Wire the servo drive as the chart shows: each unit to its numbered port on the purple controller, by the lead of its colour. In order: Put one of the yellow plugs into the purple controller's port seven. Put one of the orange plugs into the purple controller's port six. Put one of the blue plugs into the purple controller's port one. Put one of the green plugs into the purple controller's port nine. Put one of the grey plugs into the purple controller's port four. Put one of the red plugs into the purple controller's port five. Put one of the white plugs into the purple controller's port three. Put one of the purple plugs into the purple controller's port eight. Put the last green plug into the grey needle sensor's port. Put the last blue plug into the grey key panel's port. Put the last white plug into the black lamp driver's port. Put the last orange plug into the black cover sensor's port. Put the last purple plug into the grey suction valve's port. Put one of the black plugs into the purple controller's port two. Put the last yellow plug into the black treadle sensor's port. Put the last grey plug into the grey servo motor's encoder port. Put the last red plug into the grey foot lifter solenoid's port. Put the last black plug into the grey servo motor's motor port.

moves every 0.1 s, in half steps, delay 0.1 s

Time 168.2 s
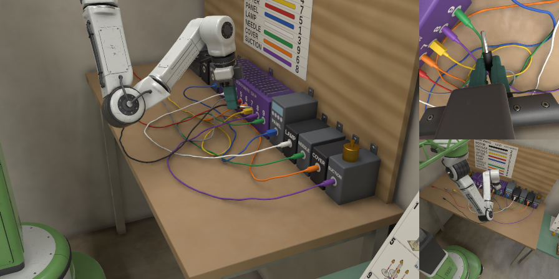C529 R522654576519598496481499402012e450634533

R478506612502472500500e547502527
R474504611500474500500e550500531
R472504609500476500500e552498536
R468504608502476500500e551498540
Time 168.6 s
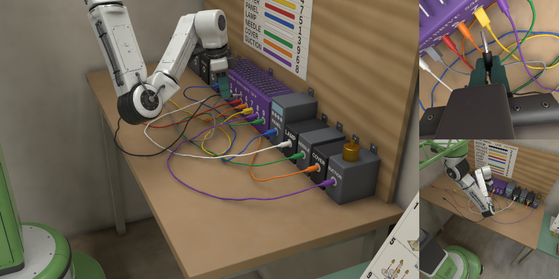C529 R517655600519598499501499400012e461634538

R464504607502476500500e549500546
R461508604502476498500e561490540
R459514602502476498500e578472529
R465534587502474500500e585456514
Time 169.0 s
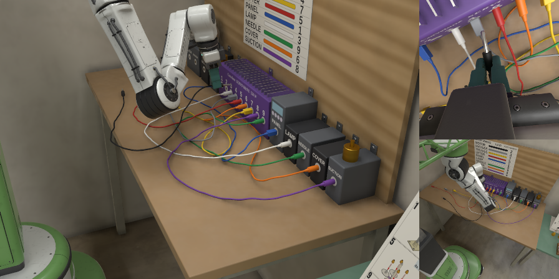C529 R510657622519598503518500402012e472633547

R471558567502474500500e562462507
R488562545502478500500e531480507
R506542528502488500500
R514520513500494500500
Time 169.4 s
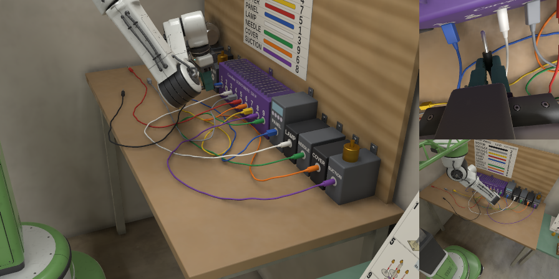C529 R504666637518598506535500406012e485627551

R509506504500498500500
hold
hold
hold
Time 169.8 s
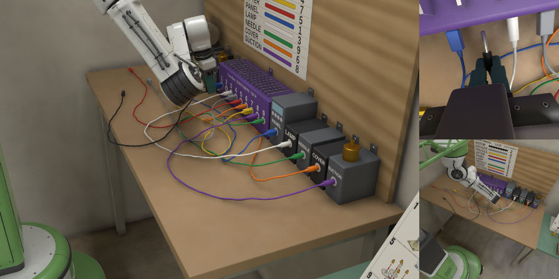C529 R506669639518598507537500407012e486626552

R506500501
R511502505
R513502505
R515500505
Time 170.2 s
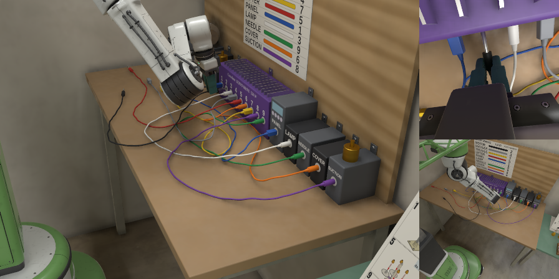C529 R508669640518598507537500407012e486626552

R517498506
R519498506500500498500
R521498509
R525498509
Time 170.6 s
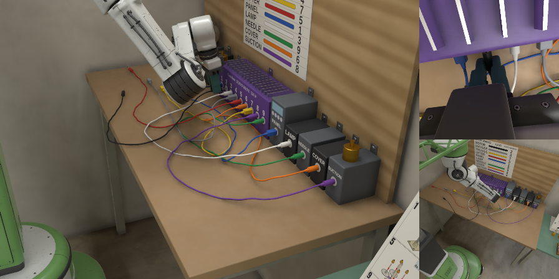C529 R511669641518598507537500407012e488626554

R527498510503500497500
R527498510
R530498511503500495500
R528498510
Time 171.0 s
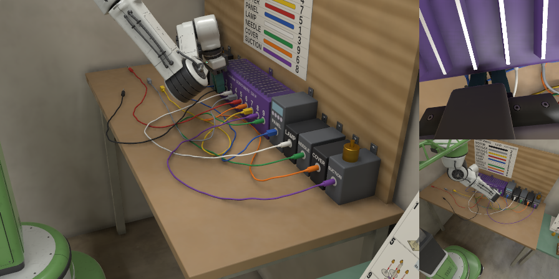C529 R515669643518598507537500407012e489625555

R525498509
hold
hold
hold
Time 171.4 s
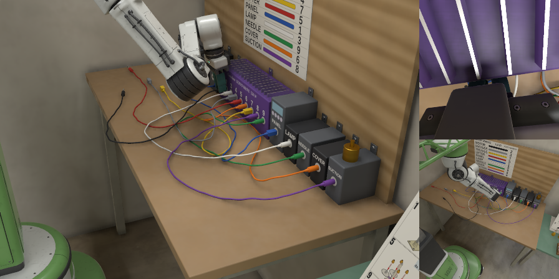C529 R516669643517598506537500407012e490625556

R508498502503500495500
R497500497503500497500e498498491
R495500497502500498500
hold
hold
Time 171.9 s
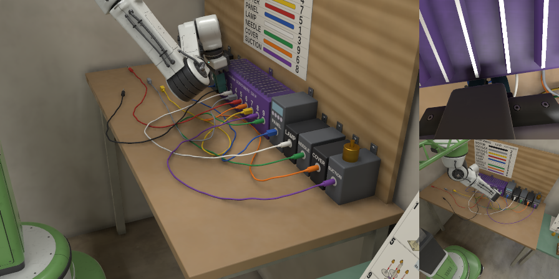C529 R516670643518598508537500407012e490624555

R496500499498500500515
hold
hold
hold
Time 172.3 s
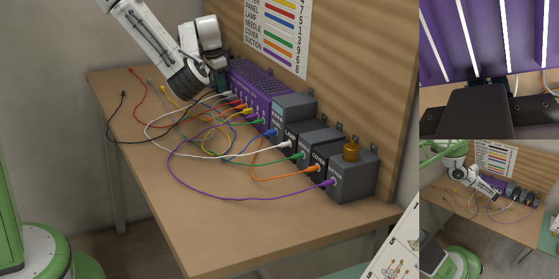C529 R516670643518598507538500407012e490624556

hold
hold
hold
hold
R492478498
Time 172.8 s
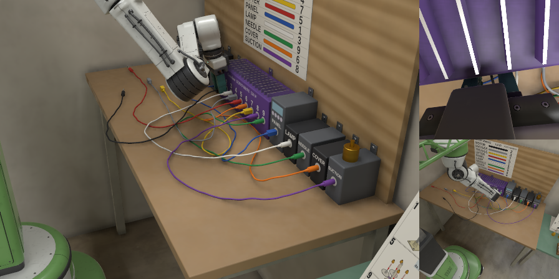C529 R515670643518598507538500407027e490625555

R482458496500498500500
R471454502502486500500
R461462510500474500500
R453468516500466500500
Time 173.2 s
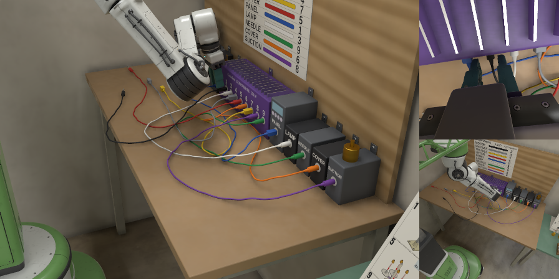C529 R512663642518598508541500409027e491624555

R451476520500462502500
R452482522500462502500e522484511
R451486526500462500500e523484517
R452490531500462500500e520486521
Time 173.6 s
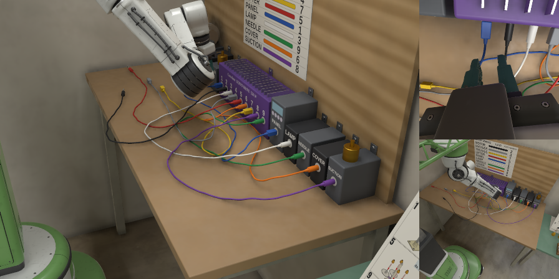C529 R502658646514598512563500422027e494621557

R452492531500462500500
R452498531500462500500
R452500533500462500500
R451502536500462500500
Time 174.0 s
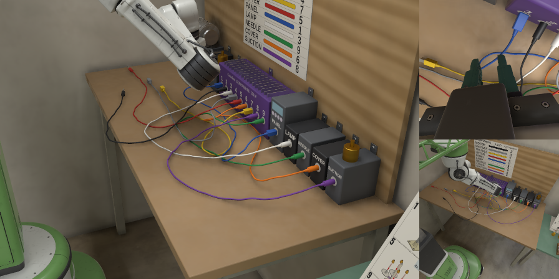C529 R492656653511598515582500443027e498619562

R451504536500462500500
R452510535500462502500
R452512535502462502500
R452514533502462500500
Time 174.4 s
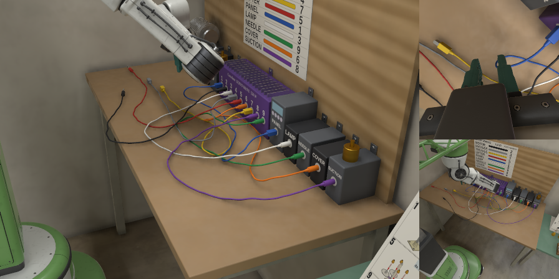C529 R483657659507598517593500464027e501617569

R452514531500462500500e512490537
R455516529500464500500e512488537
R457518528500464500500
R455520527502462500500
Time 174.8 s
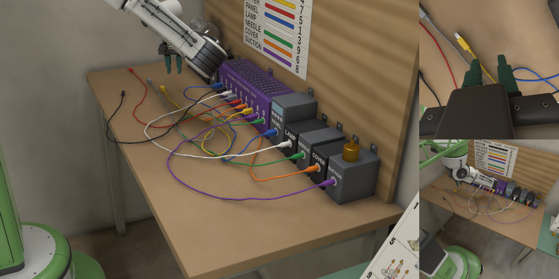C529 R473660666502598519600500491027e503616578

R456520525502462500500
R460520522500466500500
R467518519500470500500
R479512512500482500500
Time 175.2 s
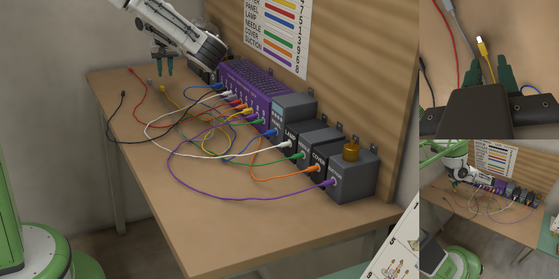C529 R463665672496598519598500521027e504614585

hold
hold
hold
R501514506
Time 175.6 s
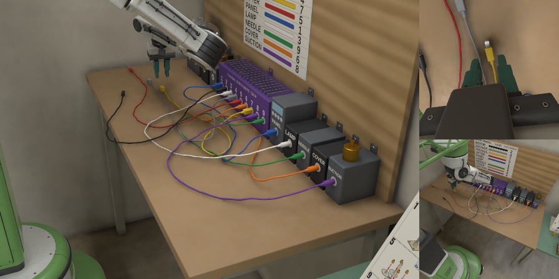C529 R460667674495598518596500529027e504614588

R499530512500498500500
R499538516500496500500
R499540514500496500500
R500536508
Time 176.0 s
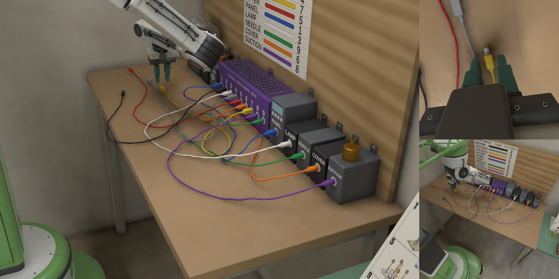C529 R460673676494598518595500531027e502616589

R502528502
R505512503
R511502505
R513496505
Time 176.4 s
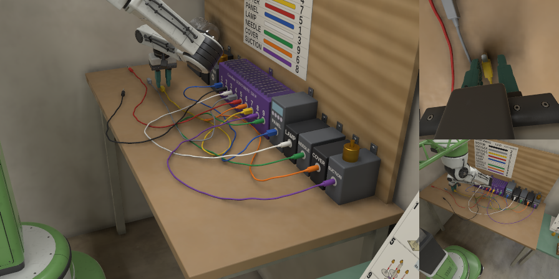C529 R461678677494598518595500531027e501617589

R514496503
R516494503
R514494503
R508488493e511490494
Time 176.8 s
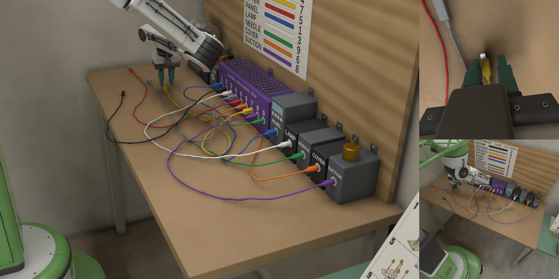C529 R464677678494598518595500531027e502616589

R503484484
R503480478
R500482480
R499488485
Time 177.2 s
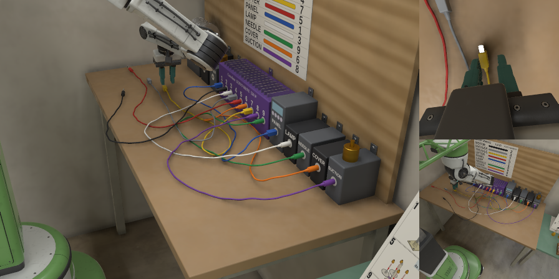C529 R465674675494598518595500531027e504614587

hold
hold
hold
R493488503
R485476505
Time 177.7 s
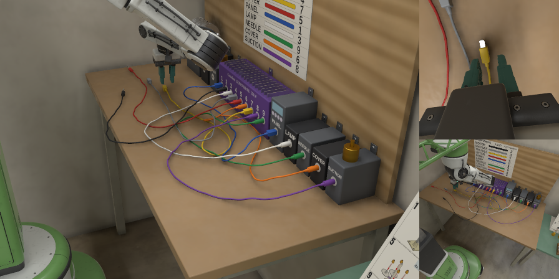C529 R465673674494598518595500531027e504614586

R483470504
R485474503
R491484502
hold
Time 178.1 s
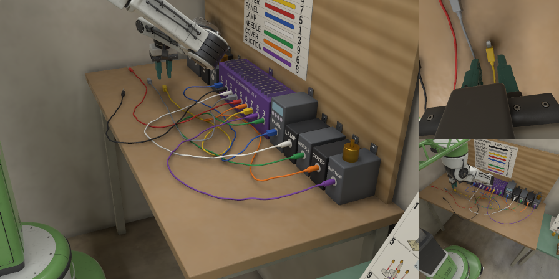C529 R462668675494598518595500531027e504614588

hold
hold
R499516506
R497532512500502500500
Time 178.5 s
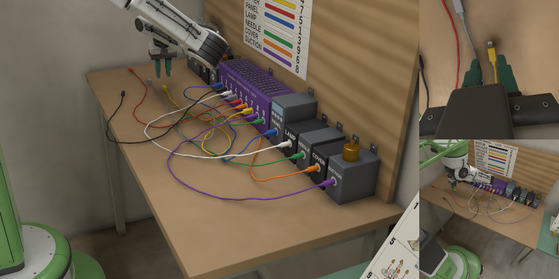C529 R462667675494598518595500531027e504613588

R497540514500504500500
R497540512502504500500
R499538506
R498530502
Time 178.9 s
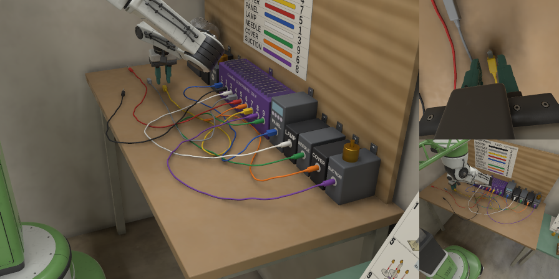C529 R461676677494598518596500529027e502617590

R494512499
R491498496
R487492495
R487492495e501496504
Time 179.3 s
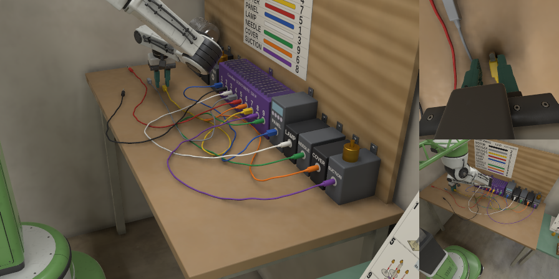C529 R460678677494598519596500529027e500618589

R485492495
R487492495
R494490489
R505488485
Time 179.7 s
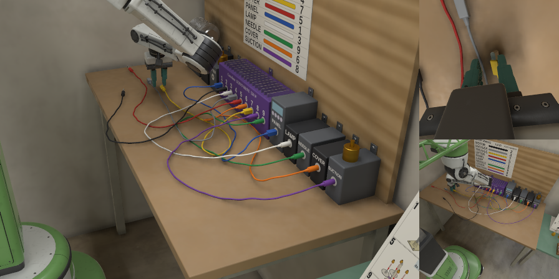C529 R457676676494598519596500529027e500618590

R510484482
R510486482
R505492487
hold
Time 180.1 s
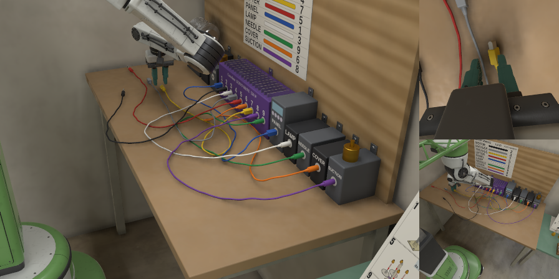C529 R459673672494598519596500529027e502617586

hold
hold
hold
R500498500
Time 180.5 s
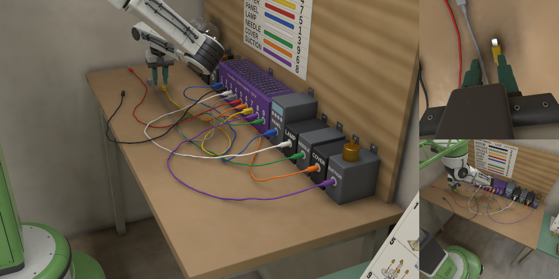C529 R459673672494598519596500529027e502617585

R502500500
R513510505
R523520507
R523528507
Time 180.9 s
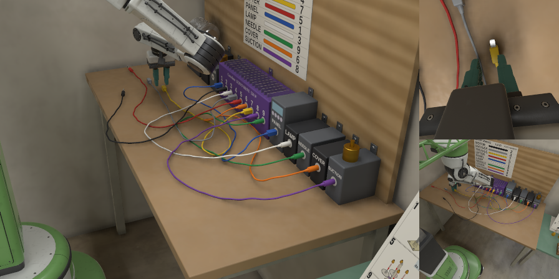C529 R460675673494598519596500529027e502617585

R515530505
R513520505
R518508504
R520500504
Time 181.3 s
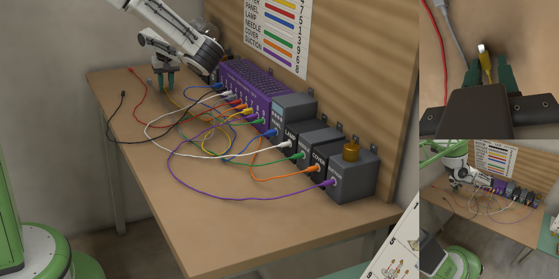C529 R464680674494598519596500529027e501617585

R517498508
R503498513
R486496515
R478496516
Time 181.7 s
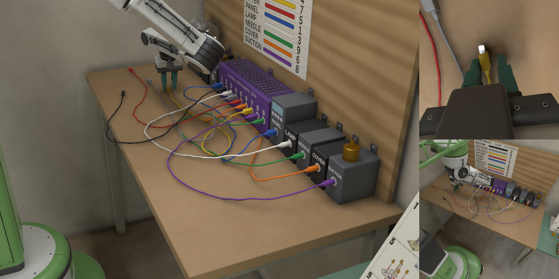C529 R466680676494598519596500529027e502616585

R479494512
R485494505
R486492499
R486492497
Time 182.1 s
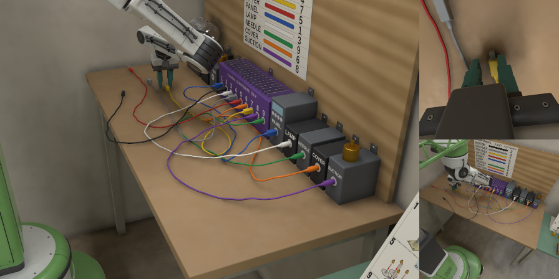C529 R462679678494598519596500529027e501617589

R484494497
R485496495e503498507
R485498495e501498504
R487502495
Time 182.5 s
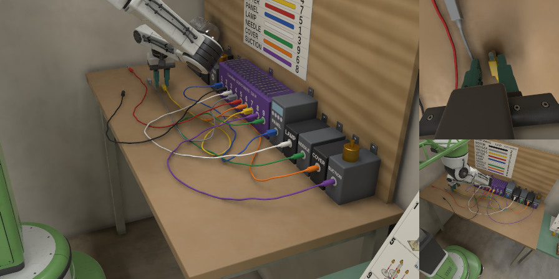C529 R459677677494598519596500529027e500618589

R487500495
R497492493
R510480492
R519478486
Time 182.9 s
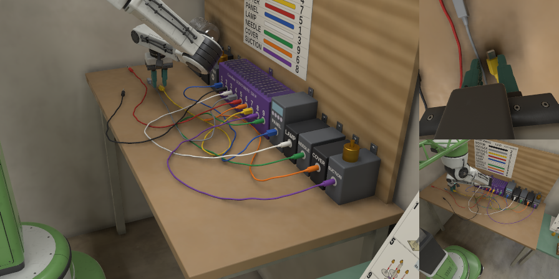C529 R458676676494598519596500529027e500618589

R522482482
R515490487
hold
hold
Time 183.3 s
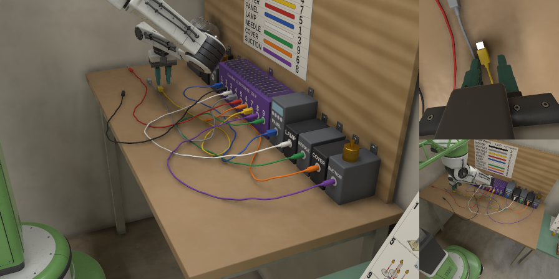C529 R461673673494598519596500529027e503616585

hold
R493510496498490500500
R487522495500480500500
R488528497500484500500
R498526500
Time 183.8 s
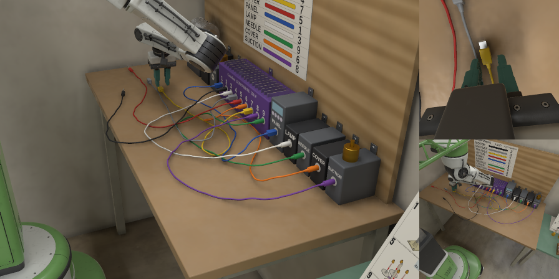C529 R460676673493598518593500536027e503615586

R507518504
R513510505
R511508505
R504510501
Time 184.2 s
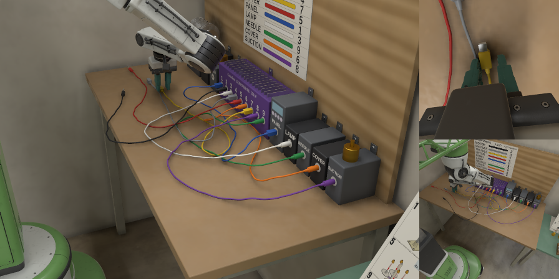C529 R461680673493598518593500538027e502616586

R500508500
hold
hold
R500504500500500500473
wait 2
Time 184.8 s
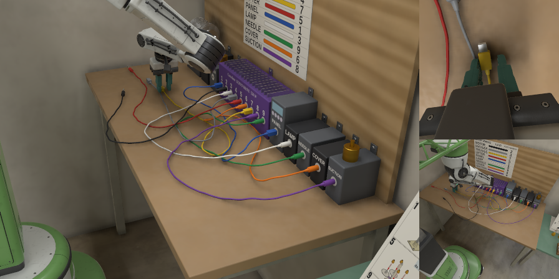C529 R461681673492598518593501538027e502616586

hold
hold
hold
hold
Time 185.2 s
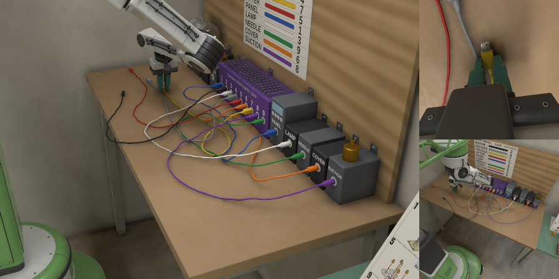C529 R461681673492598517593501538016e502616586

hold
R500504498
R495504497
hold
R495504497
hold
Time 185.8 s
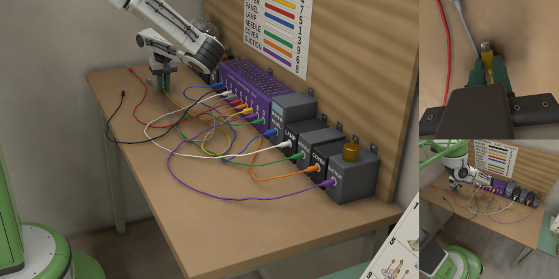C529 R461681673492598518593500538016e502616586

hold
hold
R497484497
R498464500500502500500
R507458506500516500500
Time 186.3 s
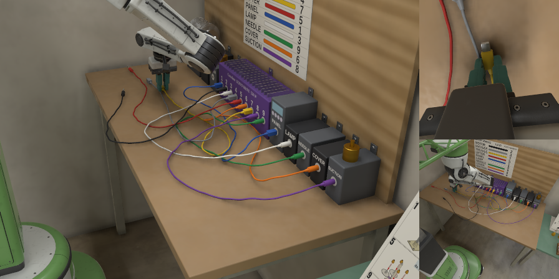C529 R460679673492598518593500538016e502616586

R512466509500528500500
R516474512500536500500e493508505
R520478512500538500500
R521482515500540500500
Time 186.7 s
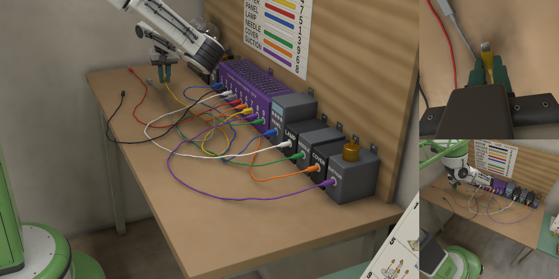C529 R463672675496598519598500518016e502617586

R523484515500540500500
R525486518500538498500
R525490516500538500500
R523492515500538500500
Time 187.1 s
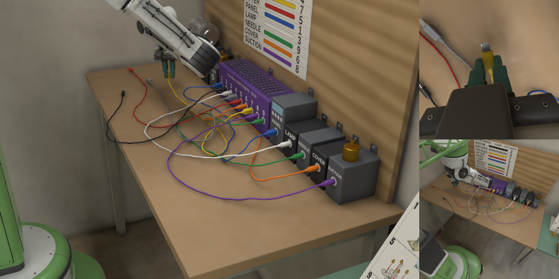C529 R468669678502598519599500490016e499620588

R522494513500538500500
R520496512500538498500
R520496512500538500500e487510514
R522498513500538500500e488508516
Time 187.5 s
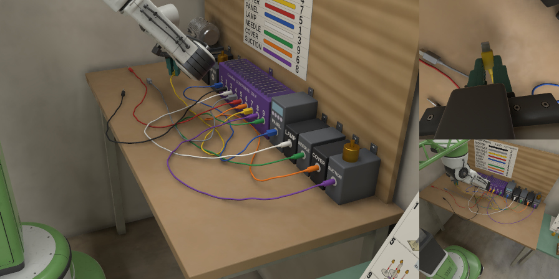C529 R473668681507598518593500462016e495623590

R522498513500538500500e486508515
R522500513500538500500
R524500513500538500500
R524502513500540500500
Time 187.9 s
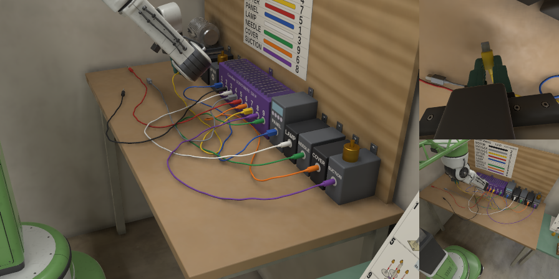C529 R478668684511598515579501438016e492625593

R524500513500540498500
R526502514500538498500
R525502516500538500500e493500523
R527502516500538500500e495498523
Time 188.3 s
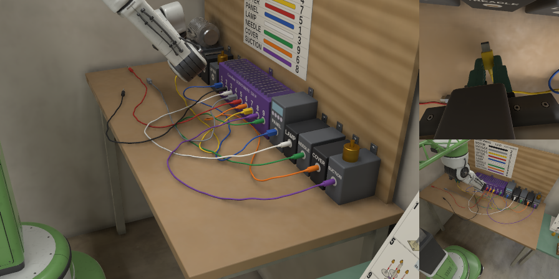C529 R483668687515598511558500419016e488627597

R528502514500536500500e495498521
R528502514500526500500e498496518
R528500512500514500500e505492513
R519500508e505492507
